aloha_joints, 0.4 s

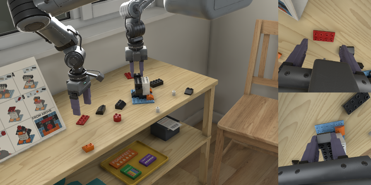R joints 74 11 -111 94 -67 -17 33, 370 -23 95, 0 0 -100, -65 -76 1, 30. L joints 67 55 -108 105 -56 -21 160, 360 296 66, -1 -1 -100, 42 -91 0, 78. Torso joints 498. Base. Camera -604 938 719, 63 -62 -47, -72 -70 -3
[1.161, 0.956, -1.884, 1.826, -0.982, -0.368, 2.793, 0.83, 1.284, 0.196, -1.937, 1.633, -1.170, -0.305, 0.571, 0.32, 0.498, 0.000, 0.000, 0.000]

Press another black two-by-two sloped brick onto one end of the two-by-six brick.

[1.135, 0.955, -1.877, 1.803, -0.962, -0.381, 2.845, 0.83, 1.284, 0.196, -1.937, 1.634, -1.171, -0.305, 0.572, 0.00, 0.498, 0.000, 0.000, 0.000]
